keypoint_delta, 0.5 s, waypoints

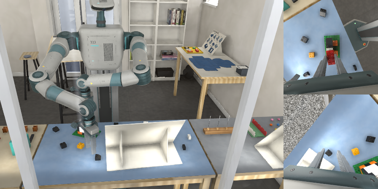R -251 849 1003, 0 100 0, -63 0 77, 52. L -317 811 1237, 0 100 1, 22 -1 98, 31. Base. Camera 934, 1 45 89, 100 -3 0

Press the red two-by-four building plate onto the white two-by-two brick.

R501500500498500500499500501 L480514502492501469502500531 B500500500
